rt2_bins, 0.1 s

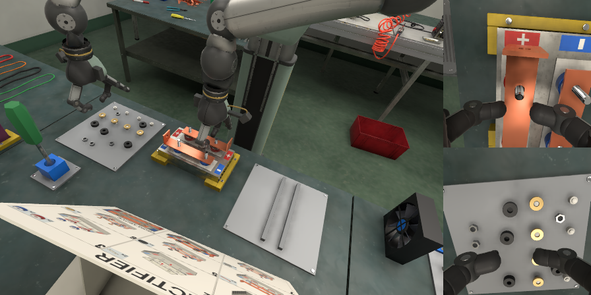R 554 -316 88, 0 0 -100, -100 -1 0, 30, tips 0 -25 129, 23 102 129, 0 23 131, -23 101 130. L 481 18 67, 0 0 -100, 100 0 0, 21, tips 0 21 129, 23 -87 141, 0 -18 131, -23 -81 144. Base. Camera 903 200 517, -66 -23 -72, -44 89 12

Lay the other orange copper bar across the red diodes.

0 128 128 128 128 128 128 195 128 128 128 128 128 128 128 128 128 128 128 128 128 128 126 128 128 128 241 128 128 128 128 128 128 128 128 128 128 128 128 128 128 128
